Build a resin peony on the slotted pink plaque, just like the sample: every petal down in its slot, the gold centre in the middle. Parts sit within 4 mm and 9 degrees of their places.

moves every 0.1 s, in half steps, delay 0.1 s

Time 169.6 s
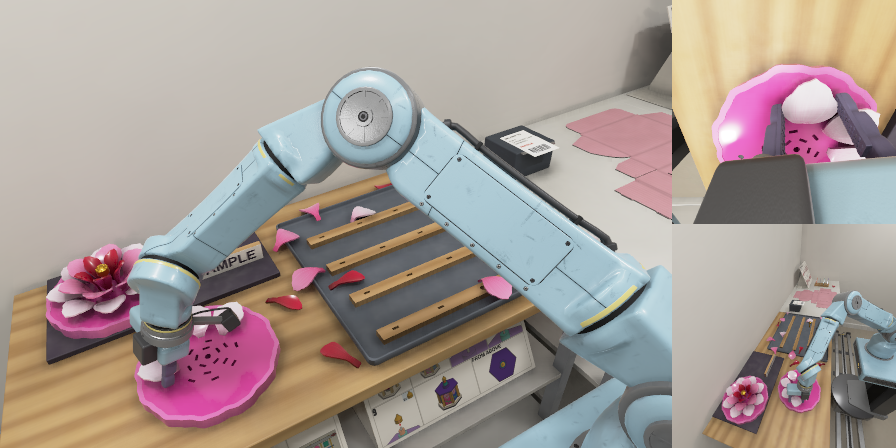C537 R425649355473596489432490573054e506555365

hold
R501498499
R504494499
R504486499
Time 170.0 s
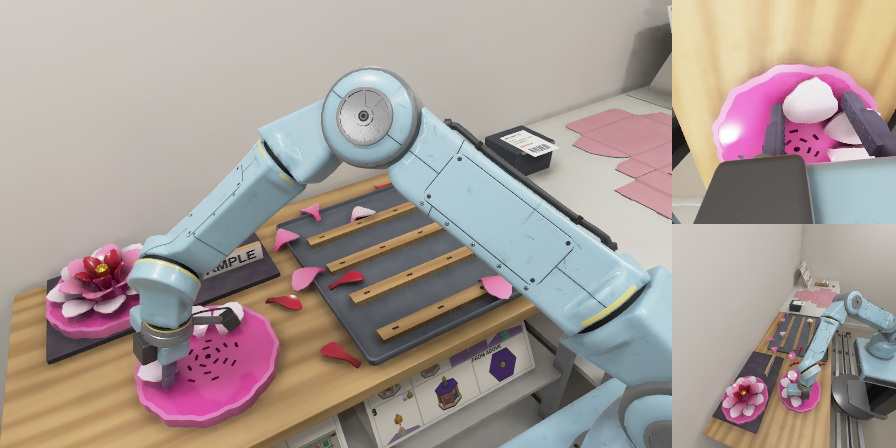C537 R425649355473596489432490573057e506555365

R504476502
R512466510500502497500
R526456528499502493500
R540458547498504491503
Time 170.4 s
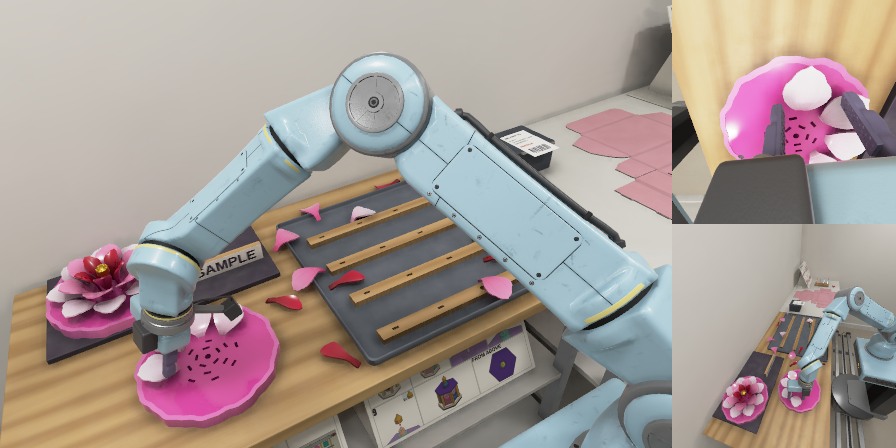C537 R427643357475596489433491573057e508552365

R552468566499504490500
R559478576498504489500
R561486579498504489500
R564490585499504490500
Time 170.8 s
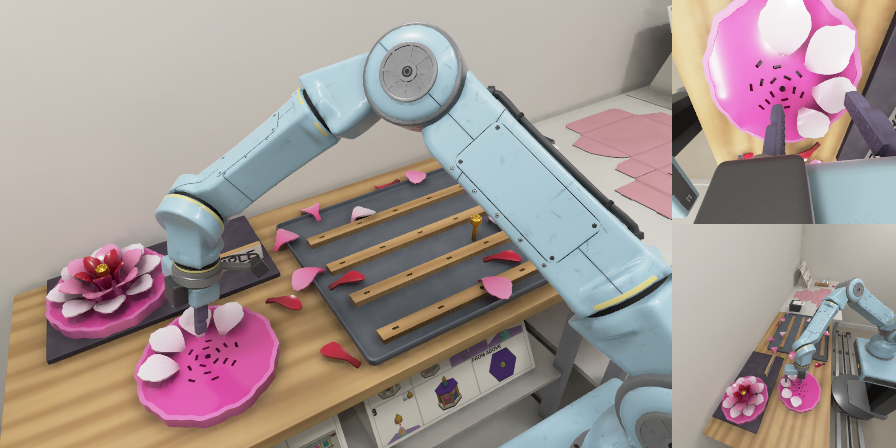C537 R439636371482598488434497575060e517547370

R564490585499502493500
R565490587500502494500
R564494585499504493500
R564496585499504493500
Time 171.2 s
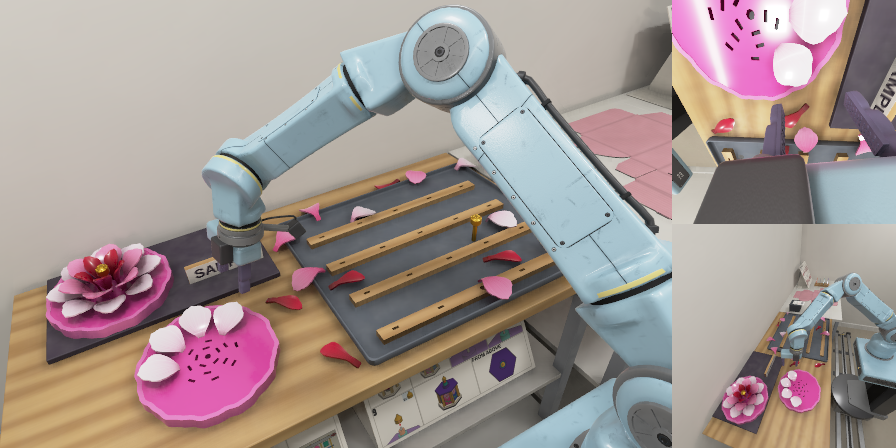C537 R453634390487598488436501577060e528545377

R564498588499502493500
R564496585500502492500e541510530
R564496585
R563498584500502494500
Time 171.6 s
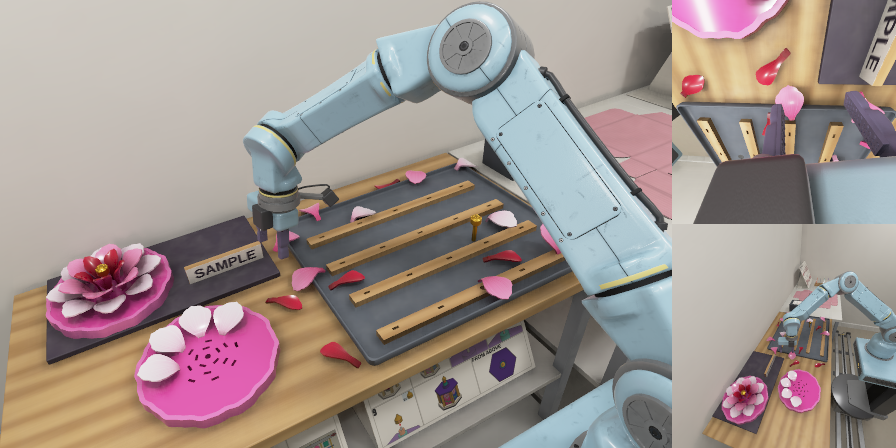C537 R467633408492599488438505578060e537546384

R565500587499504493500
R564502585499504493500
R565502584500502492500
R565502587500502492500
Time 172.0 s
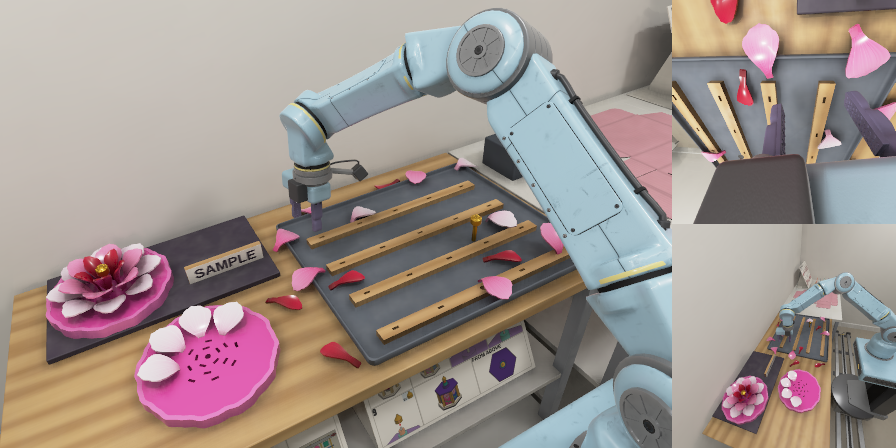C537 R481633427496599487440508580060e544550390

R564504585499502493500
R564506582500504492500
R563508578500504492500
R559512574500504492500
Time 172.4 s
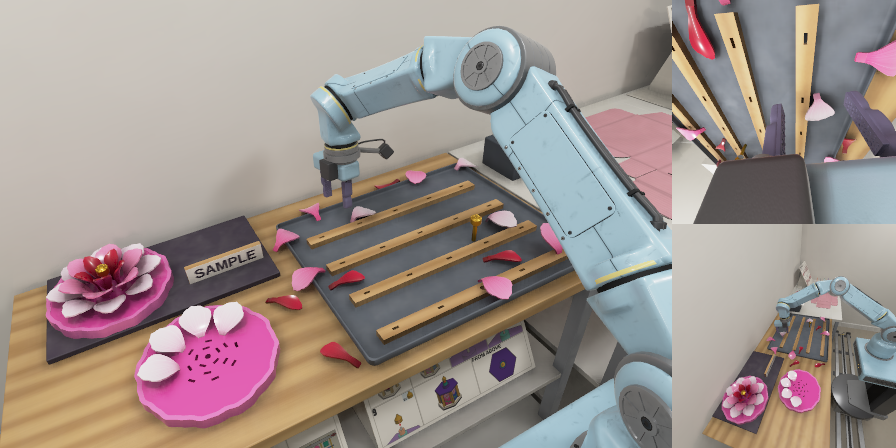C537 R496634445502599487442512581060e547556395

R554518565501504489500
R542522549502504490500
R525526531500502494500
R518524516
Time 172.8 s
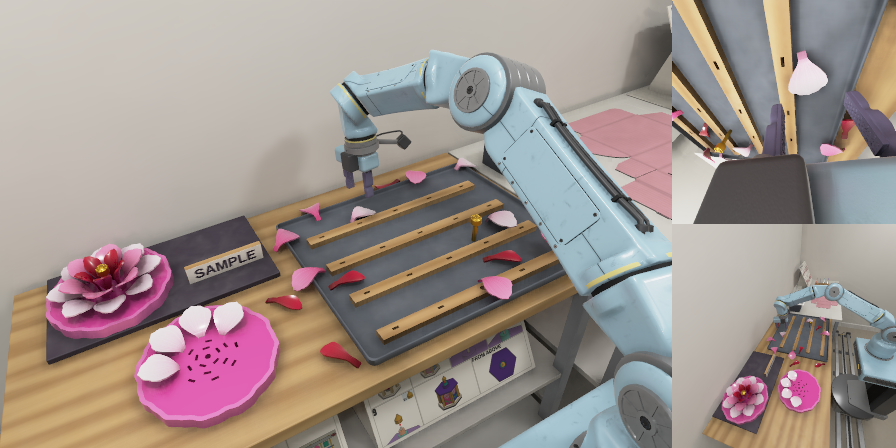C537 R506638458508599487446515583060e547565400

R508520506
R501508501
hold
hold
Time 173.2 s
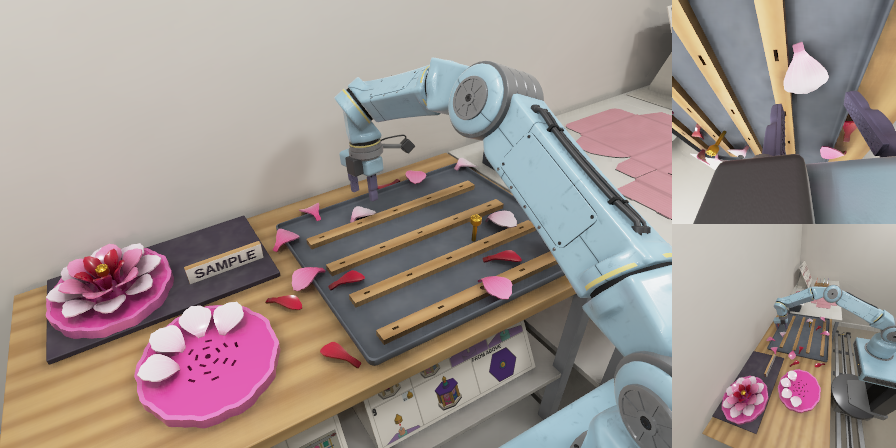C537 R508641459509599487446516583060e548568401

hold
R502516496500502500500
R503534492500504497500
R505538493
R502532496
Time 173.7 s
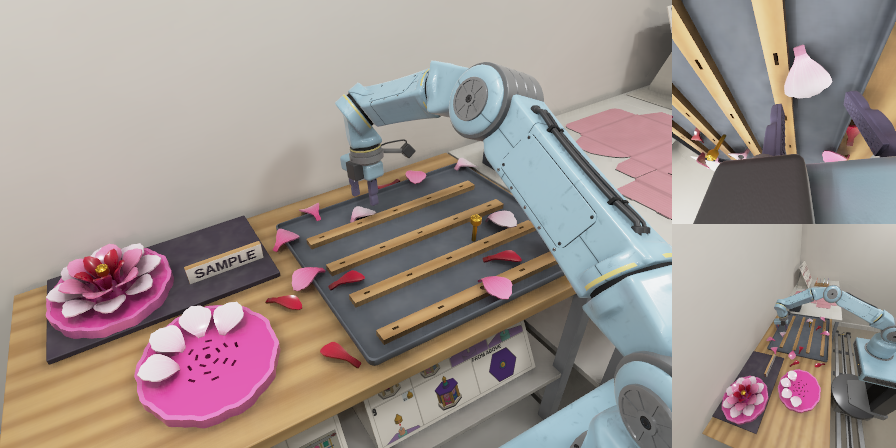C537 R508645458509599487447516583060e548569402

R503524497
R501518499
R500510500
hold
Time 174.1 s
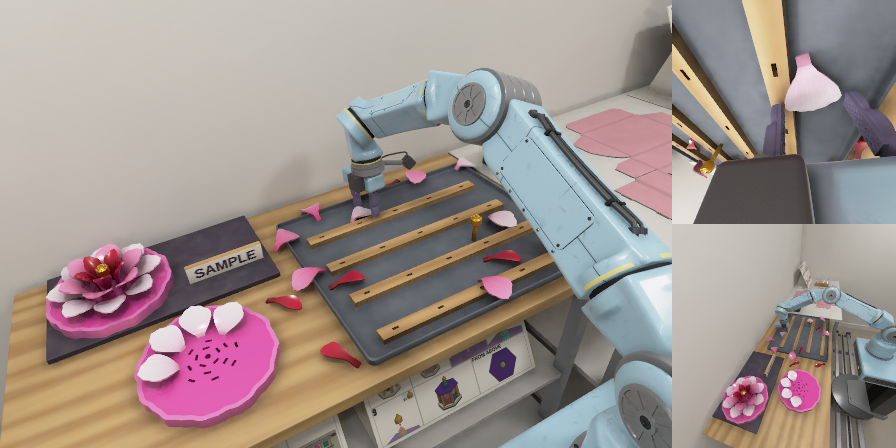C537 R509650458510599487447516583060e548571403

hold
R500500500500500500484
hold
hold
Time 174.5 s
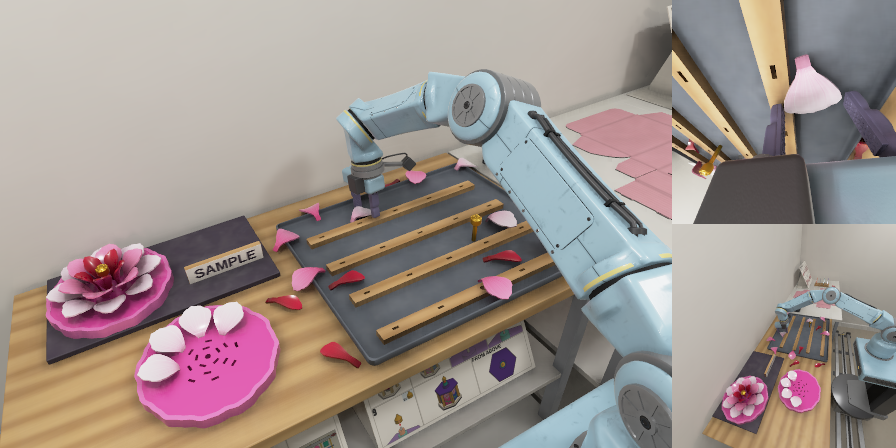C537 R508651458510599487447516583057e548571403

hold
hold
R500488500
R500474500
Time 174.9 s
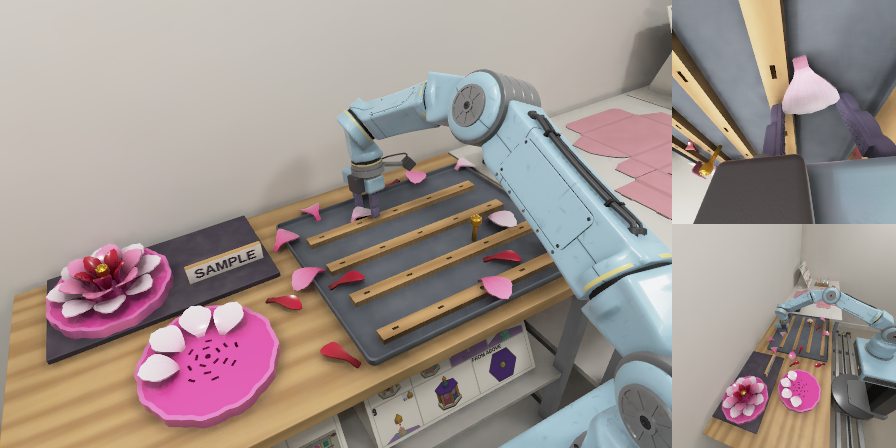C537 R509650458510599487447516583052e548571403

R500454500
R500444500
R499462499
R500486500
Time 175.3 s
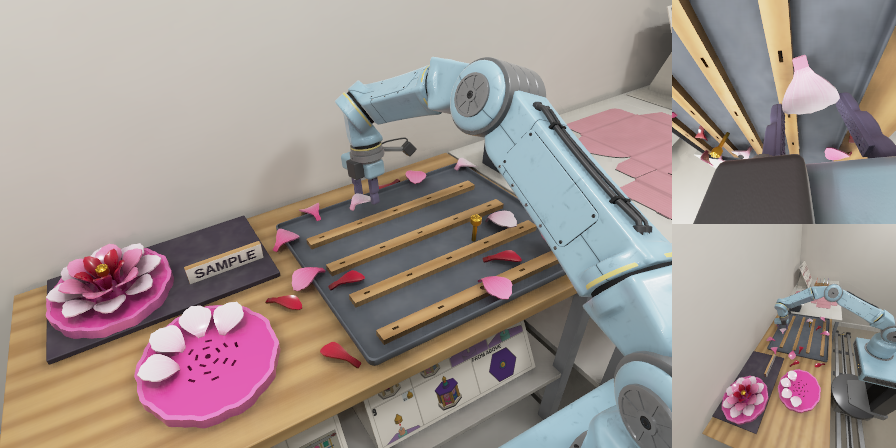C537 R508641458509599487447516584052e548567401

R500500500
hold
R499498499
R496486496e506492497
R492472485503502497500e503478492
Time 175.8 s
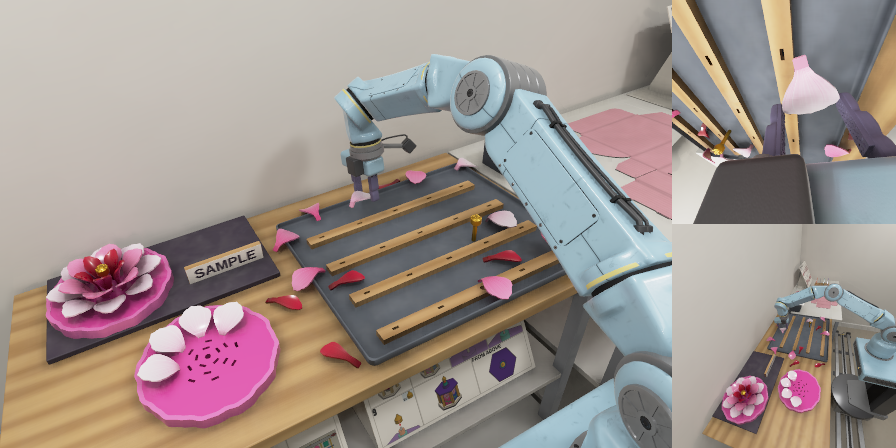C537 R508640458510599487447516584052e548566401

R480468464509504492500
R466470442513504488500
R455478424513504485500
R451486417512506486500
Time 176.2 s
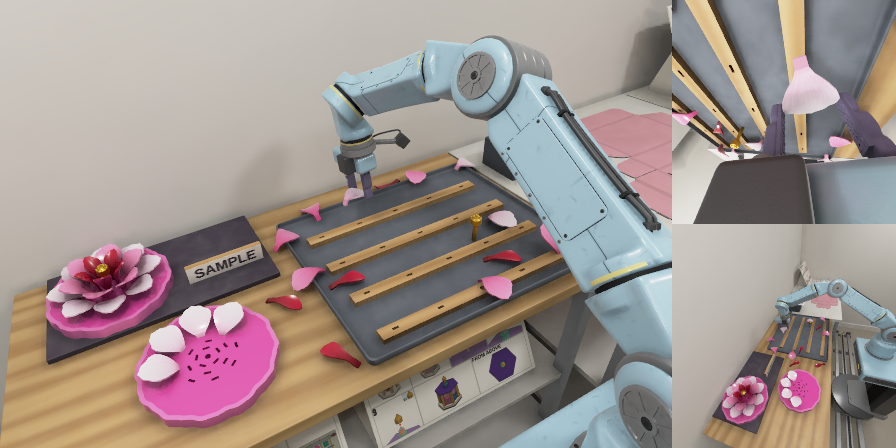C537 R503633448516599494451513586052e544554393

R447490413510506488500
R446492408512504489500
R446496408510502491500
R448498410509502492500
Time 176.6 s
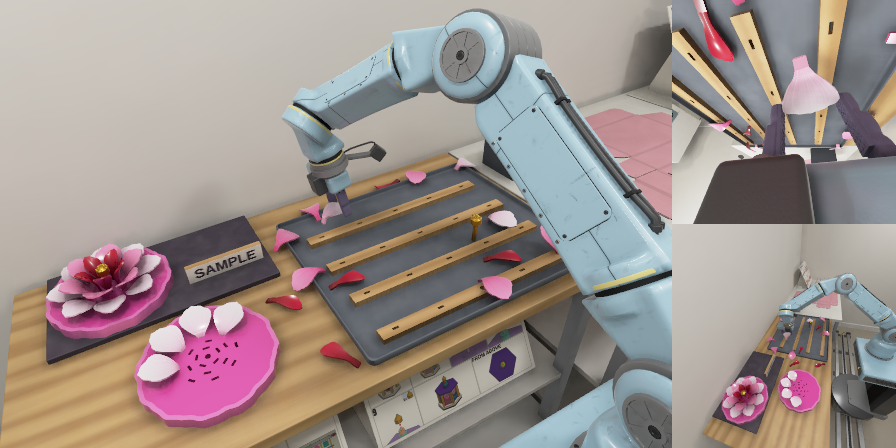C537 R493632431524597501455510589052e538547385

R448500410509504492500
R446502408509504492500
R446504408508504490500e454496458
R446504408509504492500e452500460
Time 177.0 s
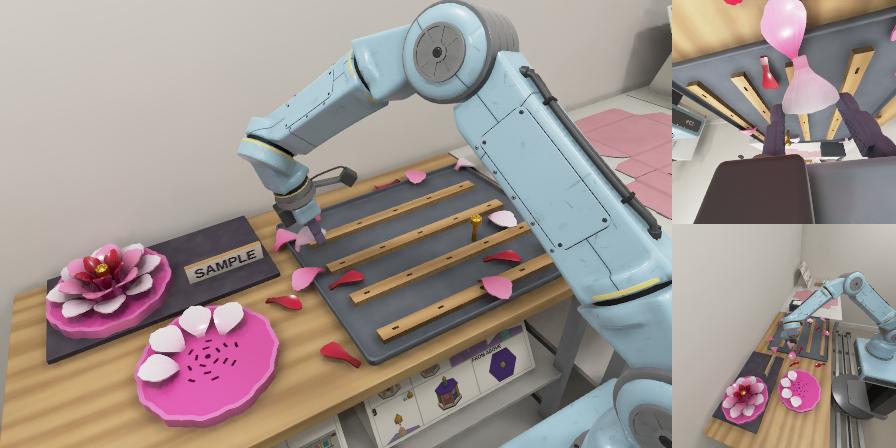C537 R480632409531595508458506590052e525542372

R446506408510502491500
R446508408510502491500
R449512411512504489500
R451514417512504489500
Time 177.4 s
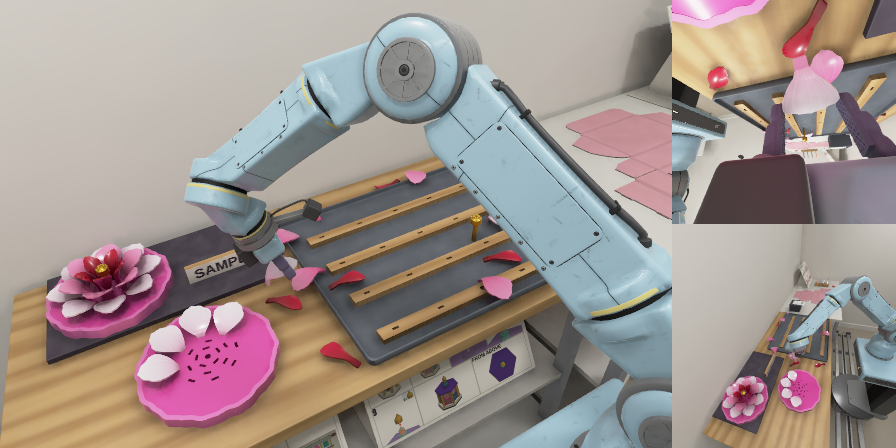C537 R469633391536592513460503592052e516543365

R455518424513504488500
R465524437513504488500
R475528455510502493500
R484530474506502497500
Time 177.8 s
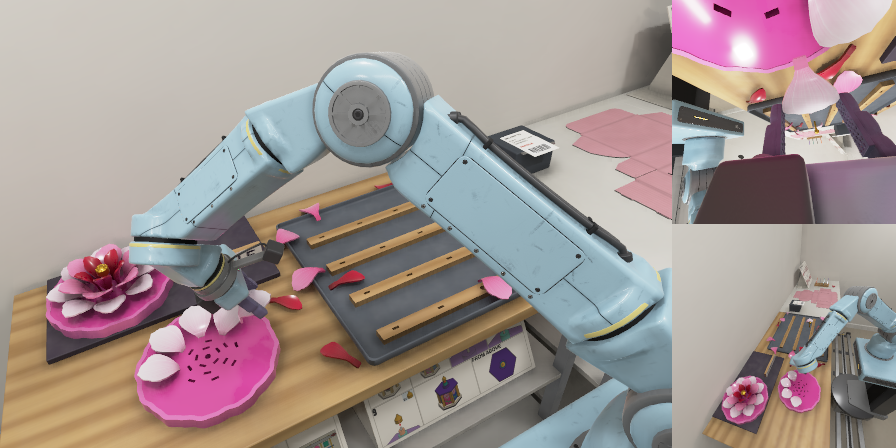C537 R460637375545587521463497593052e504548354

R492522488501500499500
R496514496
R499506499500500500500
hold
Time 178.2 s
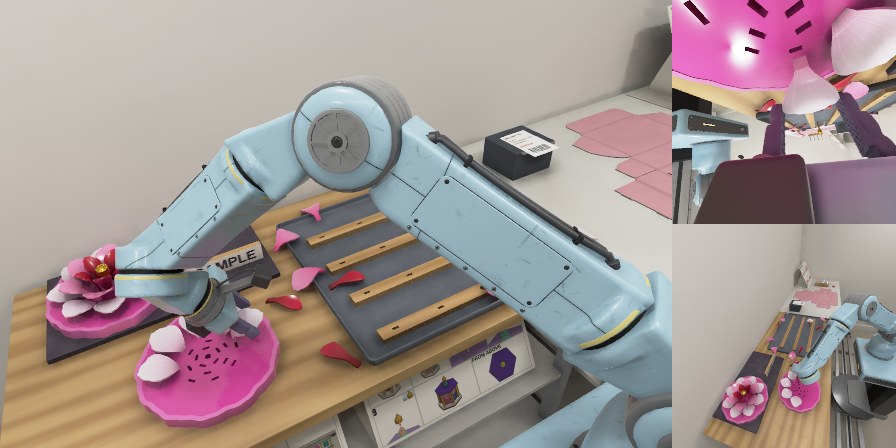C537 R457642371546586523463495593052e500551351

hold
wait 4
R503502500
R504506499501500499500
R503510500
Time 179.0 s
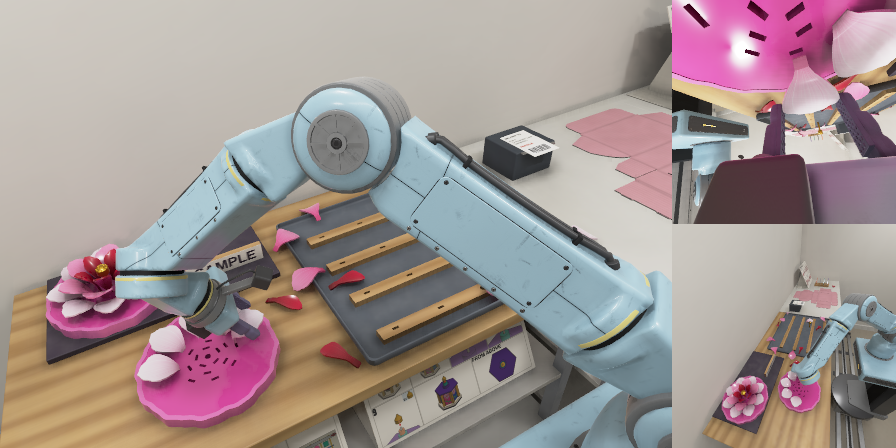C537 R457642371546586523463495593052e500552352

R500510500
R500510500
R500510500
R500516500500498500500
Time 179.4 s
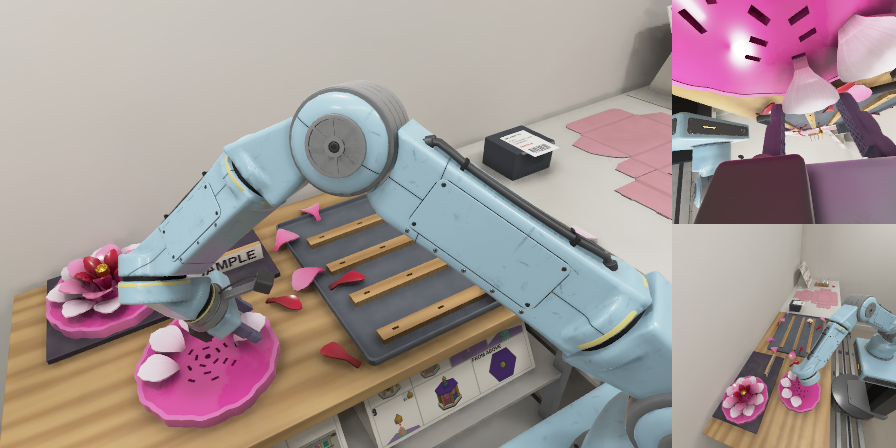C537 R458644371547585523464494593053e499552352

R497518500
R496514498
R499504499
hold
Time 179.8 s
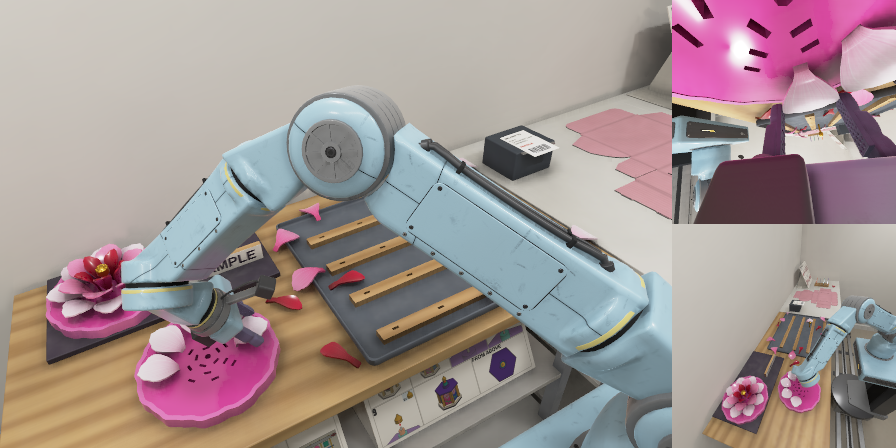C537 R458646371547585524463494593052e498554352

hold
R499502499497500500514
R499502499497500500506
R499502499500498500500
hold
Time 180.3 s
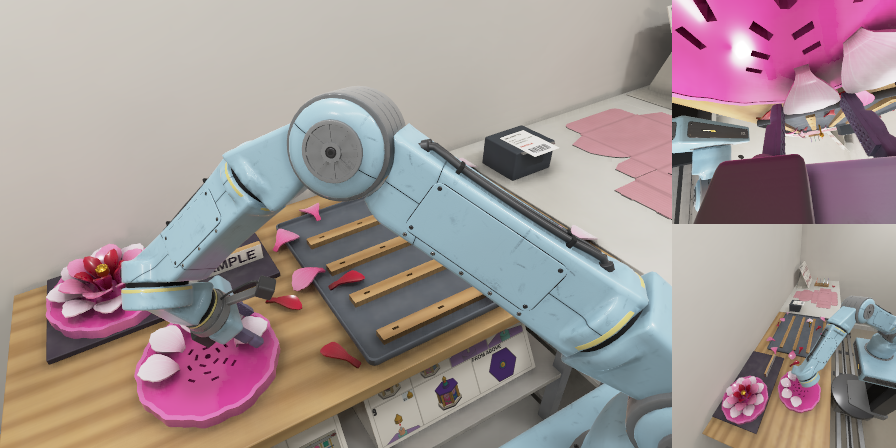C537 R458647371547585523463495593059e498554352

R499498499
R500494497
R499486496
R496478496
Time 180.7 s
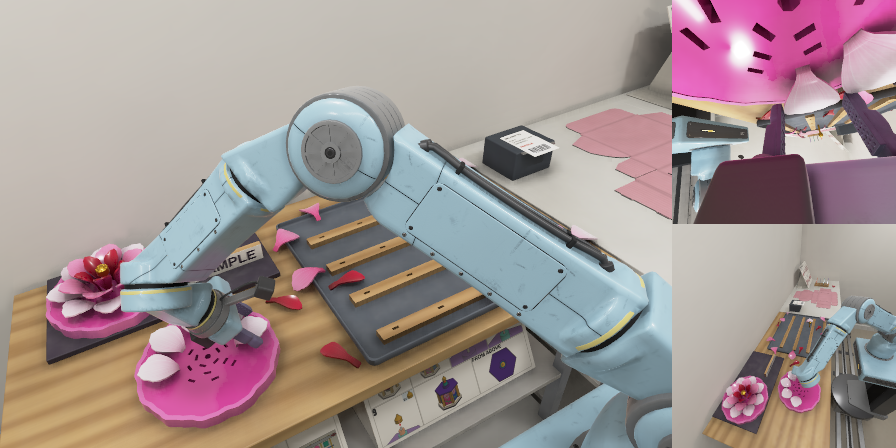C537 R458646371547585524463494593059e498554352

R506468500497500503500
R527460508494502508500
R554462521492502515500e566440531
R575472529491502517500e585436539
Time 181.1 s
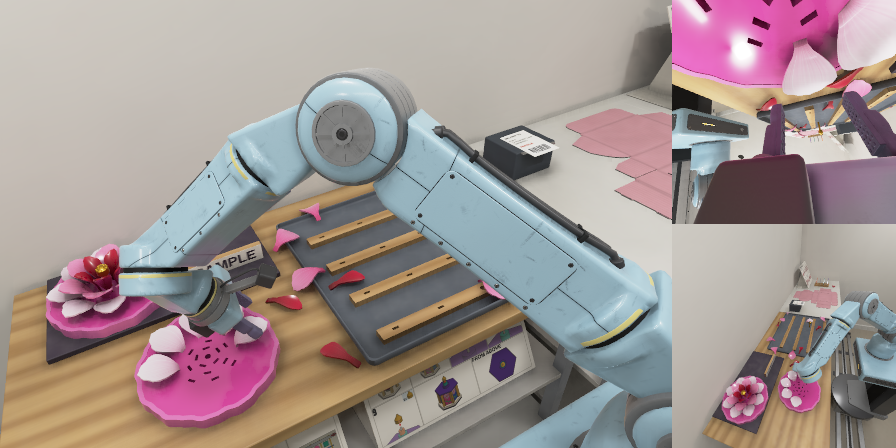C537 R461639372543588521464495593059e507544354

R590482534489502515500e587440537
R596488534491500514500e586444530
R597492536494500511500
R600494539494502511500
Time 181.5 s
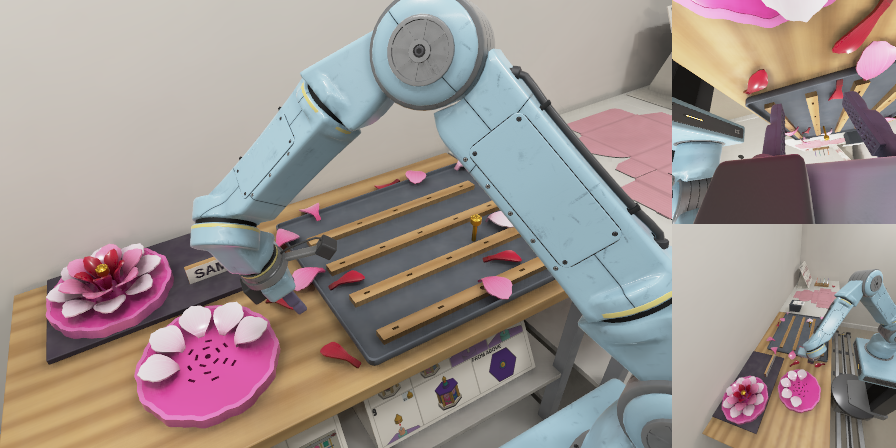C537 R481635379533593515464497593059e526532361

R600494539494502511500
R600496539494500508500
R599496537494500508500
R599498540495502510500
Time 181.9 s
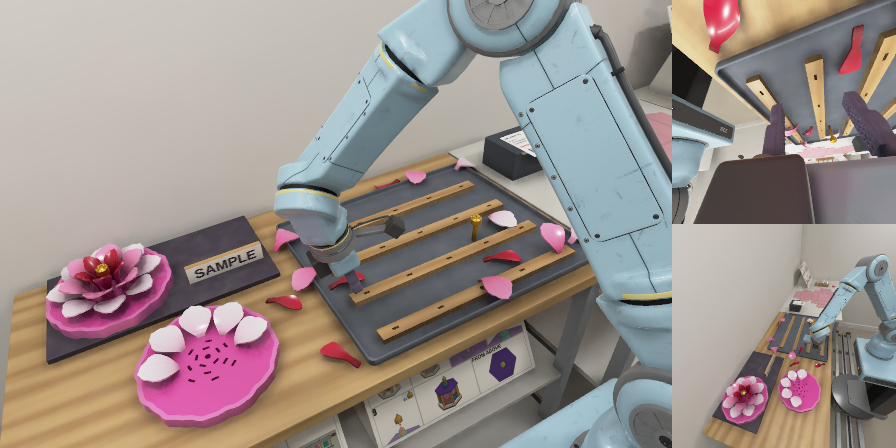C537 R501634386527596511465499594059e539526362

R600498539497502508500
R600498539495500507500
R600498539494500508500
R601500540494502508500
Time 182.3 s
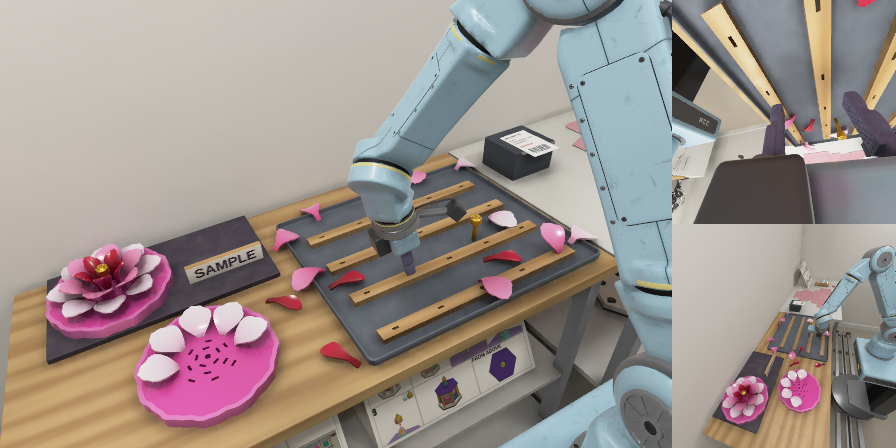C537 R522634394520598508466500594059e555520363

R600500539495500507500
R600500539495500507500
R602500537497502508500e576500506
R601502540497502508500
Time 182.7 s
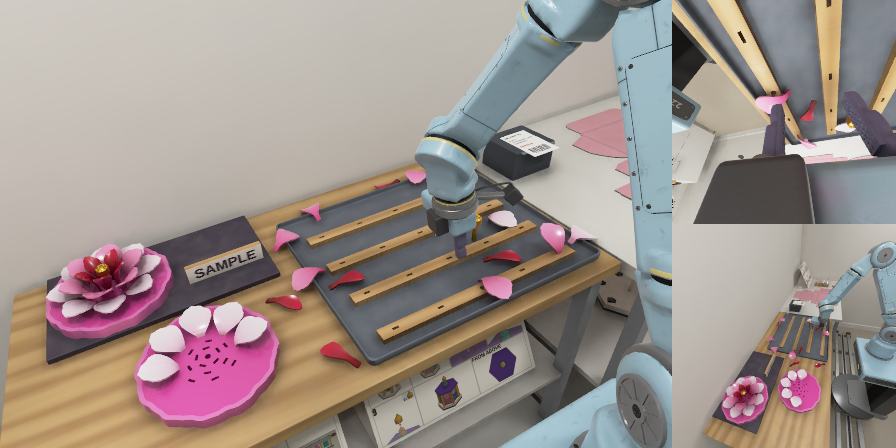C537 R544634403514599503466502594059e570519364

R601502540494500508500
R600502539494500508500
R599504537494500508500
R600506539494502508500
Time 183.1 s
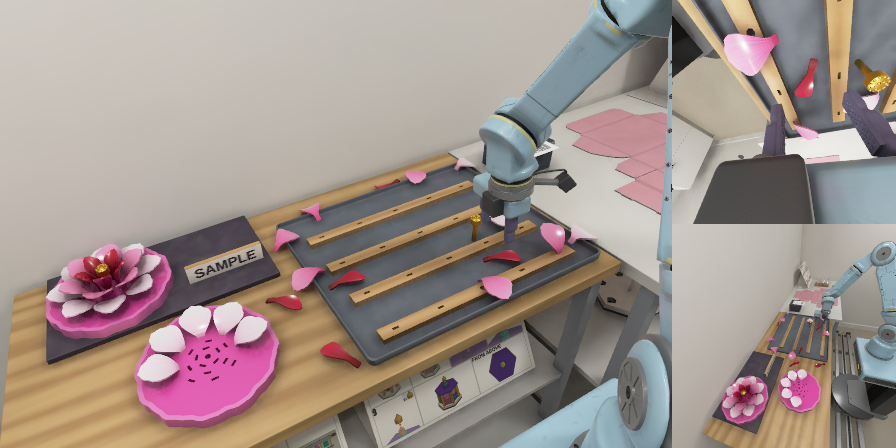C537 R567634411508600500466503594059e587520366

R600506539495502510500
R599506537495500510500
R600508536494500511500
R599510537492502512500
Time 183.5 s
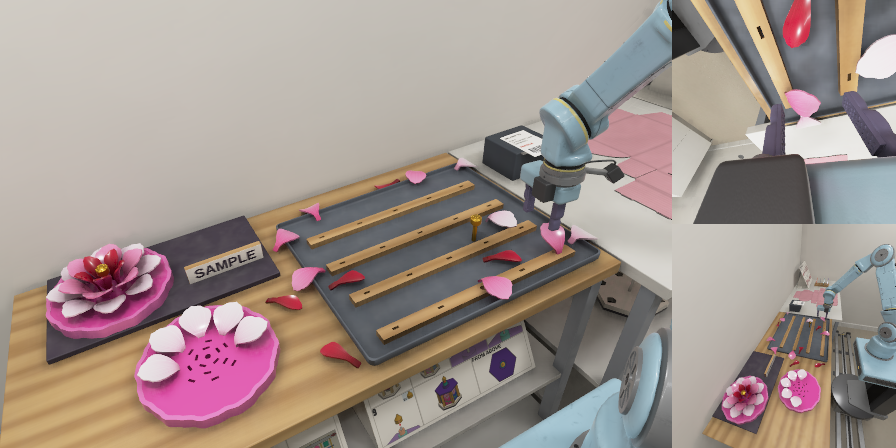C537 R588635419501600495467505594059e603525368

R593514534492502512500
R581518529491500514500
R563522521492500512500
R543524515495502507500
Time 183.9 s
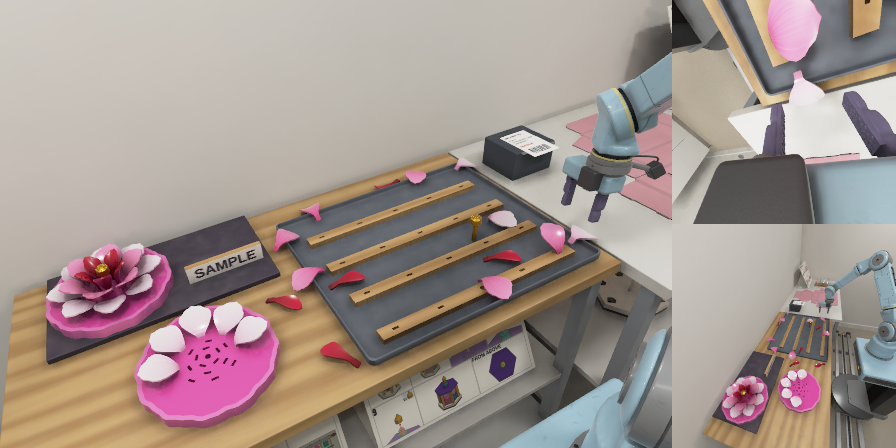C537 R609638426490599489467507594059e619535371

R524522508497502503500
R508518503499500501500
R503510500
hold
